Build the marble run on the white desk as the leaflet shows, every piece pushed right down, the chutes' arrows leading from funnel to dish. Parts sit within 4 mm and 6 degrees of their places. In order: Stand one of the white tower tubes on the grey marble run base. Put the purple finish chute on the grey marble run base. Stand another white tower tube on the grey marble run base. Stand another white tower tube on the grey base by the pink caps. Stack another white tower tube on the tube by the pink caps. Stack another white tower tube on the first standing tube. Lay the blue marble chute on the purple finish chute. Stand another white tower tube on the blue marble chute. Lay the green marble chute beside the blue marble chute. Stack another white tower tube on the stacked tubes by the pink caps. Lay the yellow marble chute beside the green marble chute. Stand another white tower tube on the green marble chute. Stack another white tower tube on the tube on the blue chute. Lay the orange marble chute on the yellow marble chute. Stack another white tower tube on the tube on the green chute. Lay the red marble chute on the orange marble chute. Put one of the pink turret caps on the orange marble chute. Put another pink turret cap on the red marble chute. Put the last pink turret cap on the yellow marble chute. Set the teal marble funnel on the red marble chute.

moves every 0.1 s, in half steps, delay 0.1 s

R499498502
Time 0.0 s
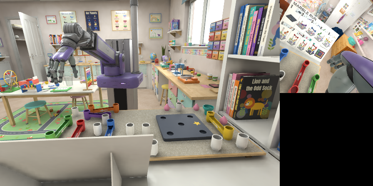C518 R420530405500600500482500402093t515490622i521603619m504605623r487605619l472601598e426488456

hold
Ri501500500r500493502l500498501
Ri502500500m501500500r500464501l501481507
Rm502500500r501442485l504457503
Rm502500500r503439464l509440482
Ri501500500r504461462l509452467
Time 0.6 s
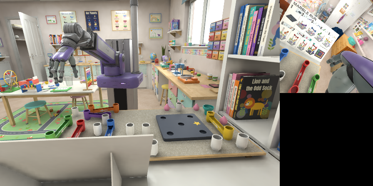C518 R420530405500600500482500402093t515490622i523603619m505605623r487558615l474571605e426488456

Rr503484472l507474470
Rl503492484
Rl502498495
Rr500499498l501500498 B498504500
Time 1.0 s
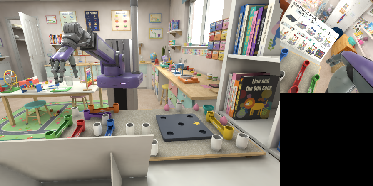C518 R420530405500600500482500402093t515490622i524603619m506605623r491532581l481533573e426488456

Rr500500498 B491513500
B483524500
Rr500500499 B477533500
B473539500
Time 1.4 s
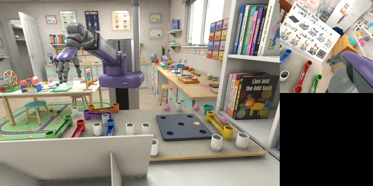C518 R426530408500600500482500402093t515490622i524603619m506605623r491532579l482533571e432488459

R500500500 B472542500
B473540500
B477533500
B483525500
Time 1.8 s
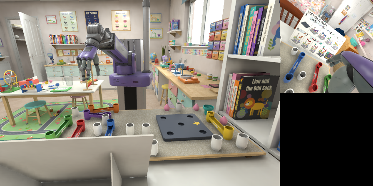C518 R448530417500600500482500402093t515490622i524603619m506605623r491532579l482533571e455488469

B492513500
hold
hold
hold
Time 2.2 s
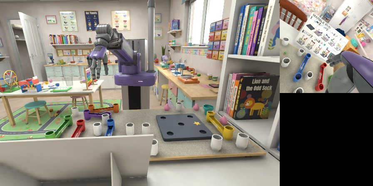C518 R453530420500600500482500402093t515490622i524603619m506605623r491532579l482533571e458488471

hold
hold
hold
R499496502
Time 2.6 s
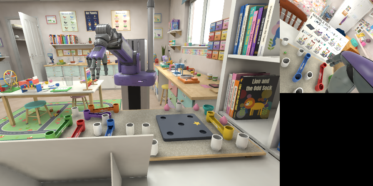C518 R453530419500600500482500402093t515490622i524603619m506605623r491532579l482533571e458488471

R499488502e500490500
R498474501e501476498
R498460501e500460500
R499450502e500452500
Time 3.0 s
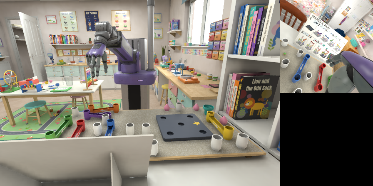C518 R453526419500600500482500402093t515490622i524603619m506605623r491532579l482533571e458486471

R499440502e501444498
R499444502e501448498
R498450501e500452500
R498462501e500462500
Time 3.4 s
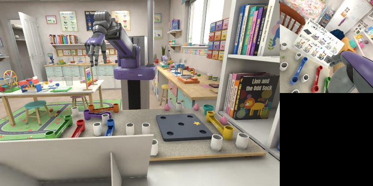C518 R453515420500600500482500402093t515490622i524603619m506605623r491532579l482533571e458474471

R499460502e500462500
R500460500e500460500
R499460502e500462500
R498470501e500470500
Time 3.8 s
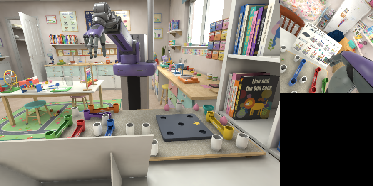C518 R453506419500600500482500402093t515490622i524603619m506605623r491532579l482533571e458466471

R498484501e500484500
hold
hold
hold
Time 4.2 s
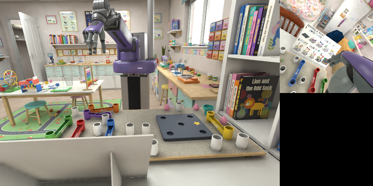C518 R453504419500600500482500402093t515490622i524603619m506605623r491532579l482533571e458462471

hold
R484506504500496500500
R467516505500490500500
R446528507500486500500
R432534511500482500500t500502500i500499500m500498500
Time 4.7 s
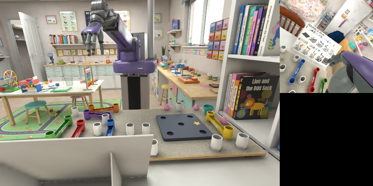C518 R449505420500600500486500401093t515490622i524603619m506605623r491532579l482533571e455463471

R421542520500480500500t500505500i500496501m500495500
R417548527500478500500t500508500i500493502m500492500
R416552536500478500500t500510500i500491503m500490500
R420554539500478500500t500511500i500491503m500489500
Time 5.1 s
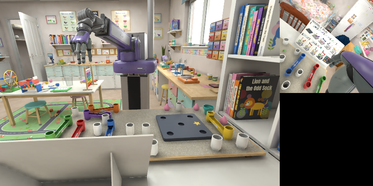C518 R434515423500600500500500400090t515495622i524599620m506600623r491532579l482533571e439471473

R425558540500478500500t500511500i500491502m500489500
R431564542500480500500t500511500i500491501m500489500
R437570544500482500500t500509500i500490500m500490500
R444574542500484500500t500507500i500496500m500495500
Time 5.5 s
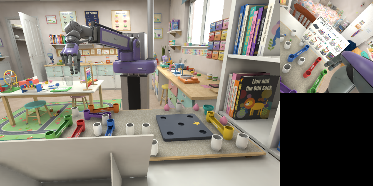C518 R416530433501600500518500402061t515510622i524586623m506585623r491532579l482533571e419484481

R451578540501486502500i500496500m500497500
R458584537501488502500t500497500m500497500r500500499l501500500
R465588533500490500500t500507499i499491500m500491499r500499496l501499497
R471590529500492500500t500498500i500499500m500499500r500500499l501500500
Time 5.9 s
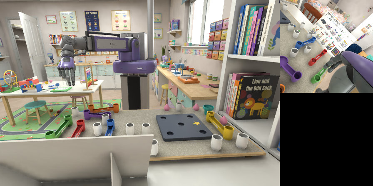C518 R407545440500600500528500404052t515514622i524581623m506581623r491532579l482533571e412495485

R479596523501492502500t500501500l500500501
R482596518501494502500m500504500
R488586511i500501500
R494570507500498500500
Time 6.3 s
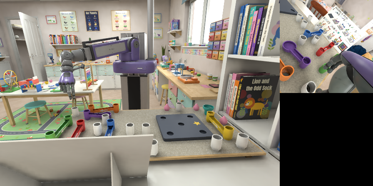C518 R401568446500600500533500406050t515515622i524580623m506579623r492532578l482532570e405515488

R499548504
R499532502
R500514500
hold
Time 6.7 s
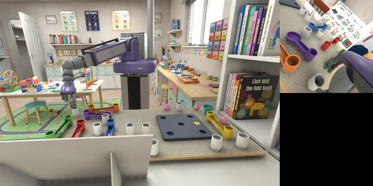C518 R401578446500600500534500406050t515515622i524580623m506580623r492532578l482532571e405522488

hold
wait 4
R501498502
hold
R500498500
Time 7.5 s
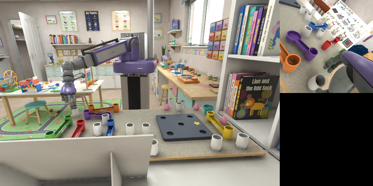C518 R401578446500600500534500406050t515515622i524580623m506580623r492532578l482532571e405522488

hold
R500506500
R501518502
R501526502t500504500i500498500m500497500
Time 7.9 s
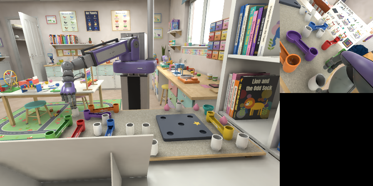C518 R401579446500600500534500406050t515515622i524580623m506580623r492532578l482532571e405523488

R499528502i500499500m500499500
R499526502t501511498i500496500m500495499r500499498l501500498
R499518502t500501500i500498500m500498500r500499500l501500500
R500508500t500502500i500495500m500495500
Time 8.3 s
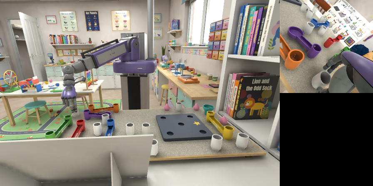C518 R401585446500600500534500406043t515520622i524578623m506577622r492531578l482532570e405527488

R500502500t499501501i500494500r500500501
Ri500494500m500496500
Rt500504500i500494500m500496500
Rt500504500m500496501
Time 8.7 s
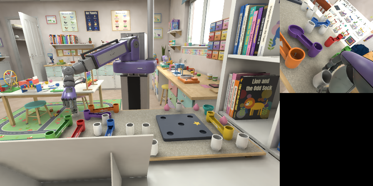C518 R401586446500600500534500406034t515523622i524572623m506572622r492531578l482532570e405528488

Rt500507498i500495499m500498499r500500499
Rt501518495i499490498m500494498r500499496l501500497
Rt503525491i498487497m500490496l502499496
Rt503521493i498488498m500491497r500499496
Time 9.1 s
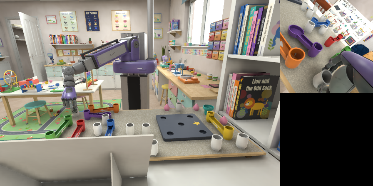C518 R401586446500600500534500406030t515525622i524570623m506570622r492531578l482532570e405528488

R499490502i498487497m500491497r500499496l502499496
R502472501t502518494r500499496l501499496
R507448498t501511497i499491498m500495498r500499496l501499496
R516428490i499492499m500496499r500499496l501499496
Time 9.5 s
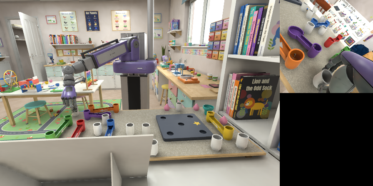C518 R401583446500600500534500406029t515526622i524570623m506569622r492530573l484530564e405526488

R536426477r500499496l501500497
R563438463500498500500t502515496i499490498m500494498r500499496
R583456452500496500500t502516496m500493498r500499496l500501499
R593478446r500500496l500501499
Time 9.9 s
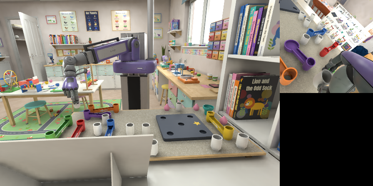C518 R411568440500600500535500406029t515525622i524569623m506569622r492528568l484530559e416512483

R596494445498498499500t502515496m500494499l500501499
R597500448498496499500
R599500448r500500497l500501499
R600498451499496498500
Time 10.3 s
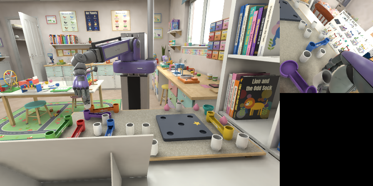C518 R429566430499600501537501407029t515525622i524569623m506569623r492528566l483531558e428512476

R602496453
R603496456499498498500t502514496i498492498m500495498r499501498
R604496458498496499500t502513496
R606496459i499492499
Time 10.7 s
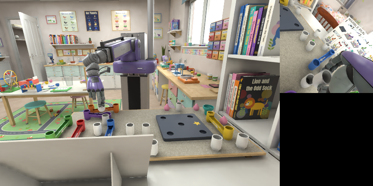C518 R454566418500600501539501408029t515525622i524569623m506569623r492529564l483531556e449511465

R606498461499496498500t502515496i499490499
R605502464t502518495i499489498m500493498
R606504467t502517495
R608506467498498499500t501515496i498490498m500494498
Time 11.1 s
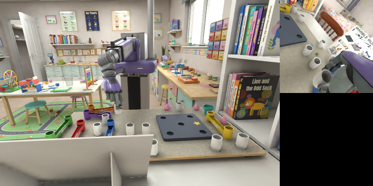C518 R474566411500600501541501409029t516525622i524570623m506569622r492529564l483531556e462511459

R609506470498496499500t501514496m500495498
R607506471499496498500i499491498
R608506474499496498500
R609506476
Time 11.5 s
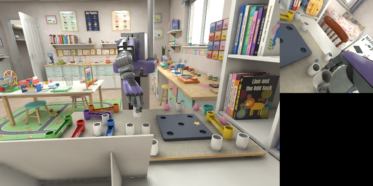C518 R500567403500600500543500410029t515525622i524569623m506569622r492529564l483531556e485513450

R608506480500496500500t502515496
R610504483501496498500t502516495i498490498m500493498
R609504485499496498500t502517495i498489498
R608504486
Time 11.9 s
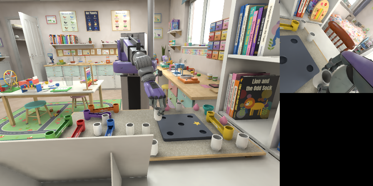C518 R524569398500600501545501411029t515525622i524569623m506569622r492529564l483531556e505514445

R610504487499496498500
R612504489
R609504491500496500500t502514496i499491498m499495498
R609504493500496500500t502516495i498490498m499494498
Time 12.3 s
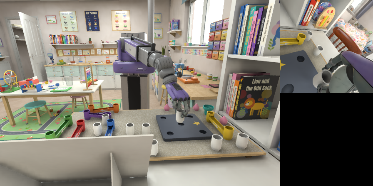C518 R548570396500600500547500412029t515525622i524569623m506569622r492529564l483531556e525516441

R598514494499496498500t502515496
R575528495t501516495
R547534497
R519530499500498500500
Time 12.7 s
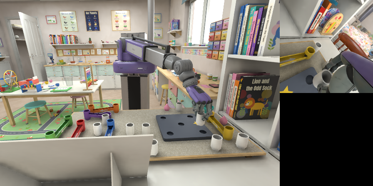C518 R567575394500600500549500413029t516525622i523570623m505569622r492529564l483531556e539521438

R504522501
R498510501
hold
hold
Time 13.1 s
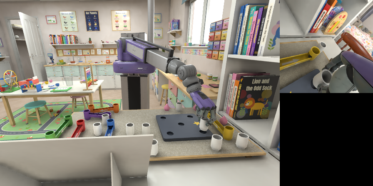C518 R569579394499600500550501413029t515525622i523570623m505569622r492529564l483531556e540524438

hold
hold
hold
R498496501
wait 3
R498504501499500498500
R497510503499500496500
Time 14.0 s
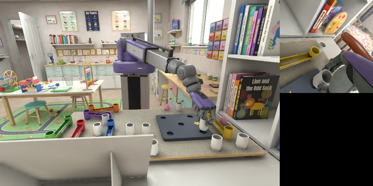C518 R569579394500600500550500413029t515525622i523570623m505569622r492529564l483531556e540524438

R497514503
R498512501
R498512501
R499512502
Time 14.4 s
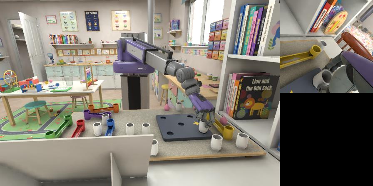C518 R568582394501600500550499413029t515525622i523570623m505569622r492529564l483531556e539527438

R499510502
R499508502
R498504501
hold
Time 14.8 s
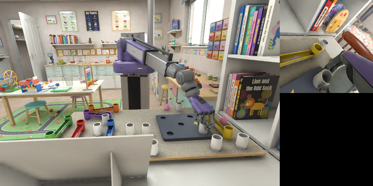C518 R568584394501600500550499413029t515525622i523570623m505569622r492529564l483531556e539529438

Rt500516495i499489498m501493498
Rt500517495i499488498
Rt500513497i499491499m500495499r500500499
R499498502t500504499i499497499m499498499
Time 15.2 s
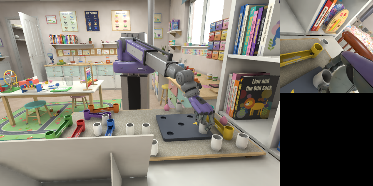C518 R568584394502600500550499413029t515525622i524570623m506569622r492529564l483531556e539529438

R499496502t501500500i499500500m499500500r499500500
Rt501499500i500501500m500501500r499500500
Ri500501500r500500499
Rt500499500i500501500m500501500r500500499
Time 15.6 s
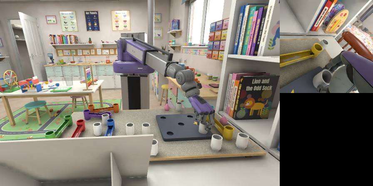C518 R568584394501600500550499413032t515523622i524571623m505570622r491529565l483531556e539528438

Rt500497500i500504500m500503500r500500501l500500501
Rt500495500i500505500m500504500
Rt500497500i500504500r500500502l500500502
Rr500500503l500500507
R498494501m501501500l501499508
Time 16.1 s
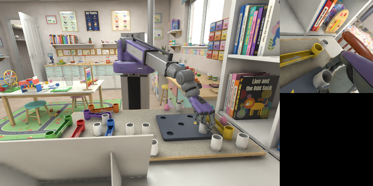C518 R568584394501600500550499413040t515520622i524576623m505574622r492529566l482531557e539528438

R498478501t500496500i500503500m501505500r500502508l500500506
R495460503i500504500
R479448506500496500500t500496500r499502506l500501502
R459444513500490500500r499501504l500501506
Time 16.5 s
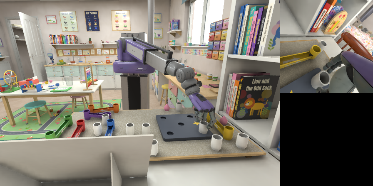C518 R568580394501600500550499413046t515517622i524579623m506578622r492530574l482531565e539525438

R429462521500484500500
R407486526500480500500
R395498529500478500500l500501502
R393502531500476500500
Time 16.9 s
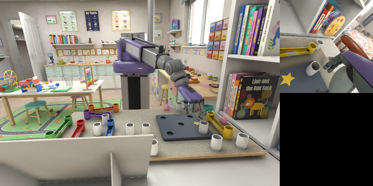C518 R554573398501600500559499419050t515515622i524580623m506580622r491531578l482532569e525518441

R393502531502476501500
R395500531502476501500
R395500531502478501500
R393498531500478500500
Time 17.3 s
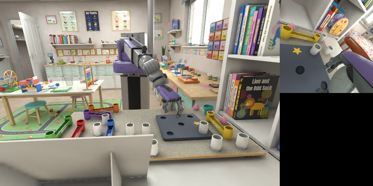C518 R529573405502600500574499432050t515515622i524580623m506580622r491531578l482532570e497518446

R395496529500476500500
R393496531501476502500
R393496531501476502500
R391496530501476502500
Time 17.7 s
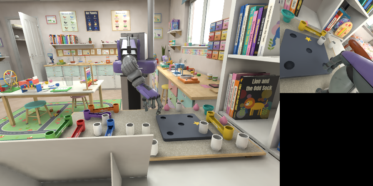C518 R510573411502600500583498444050t515515622i524580623m506580622r491531578l482532570e482518448

R393496529501476502500
R393498531502476501500
R393500531502478501500
R393502531503478503500
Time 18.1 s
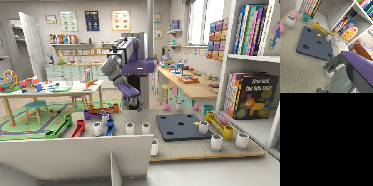C518 R484572418502600499592498462050t515515622i524580623m506580622r491531578l482532570e457518450

R395502531503476503500
R393500529501476502500
R393498529501476502500
R391496530501476502500
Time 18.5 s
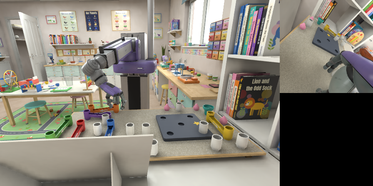C518 R465572424501600499597498476050t515515622i524580623m506580622r491531578l482532570e443518451

R391496530501476502500
R390496532503476503500
R393496531503476503500
R397498530501478502500
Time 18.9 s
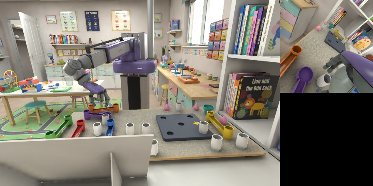C518 R439571431501600499600499496050t515515622i524580623m506580622r491531578l482532570e419517451

R413512524501482502500
R436526518503486503500
R464532510503492503500
R487530502
